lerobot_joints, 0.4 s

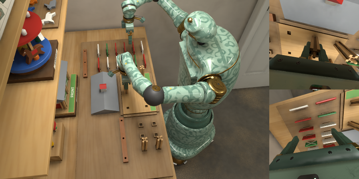R joints 130 62 -101 113 -114 121 -171, 443 -305 197, 0 0 -100, 0 100 0, 110. L joints 116 14 -103 91 133 -97 104, 497 22 105, 1 1 -100, -1 -100 -1, 25. Torso joints 260. Base. Camera 540 874 1193, -7 -60 -80, -99 11 0
{"right_j1.pos": 130.0, "right_j2.pos": 62.5, "right_j3.pos": -101.5, "right_j4.pos": 112.8, "right_j5.pos": -113.9, "right_j6.pos": 121.2, "right_j7.pos": -171.4, "right_grip.pos": 100, "left_j1.pos": 115.8, "left_j2.pos": 13.7, "left_j3.pos": -102.7, "left_j4.pos": 90.6, "left_j5.pos": 133.4, "left_j6.pos": -97.4, "left_j7.pos": 103.6, "left_grip.pos": 23, "t1.pos": 260.5, "forward.pos": 0.0, "left.pos": 0.0, "turn_left.pos": 0.0}

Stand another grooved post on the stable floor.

{"right_j1.pos": 130.0, "right_j2.pos": 62.4, "right_j3.pos": -101.5, "right_j4.pos": 112.7, "right_j5.pos": -113.9, "right_j6.pos": 121.2, "right_j7.pos": -171.4, "right_grip.pos": 100, "left_j1.pos": 115.2, "left_j2.pos": 13.7, "left_j3.pos": -102.9, "left_j4.pos": 90.7, "left_j5.pos": 132.6, "left_j6.pos": -96.9, "left_j7.pos": 103.6, "left_grip.pos": 14, "t1.pos": 260.5, "forward.pos": 0.0, "left.pos": 0.0, "turn_left.pos": 0.0}
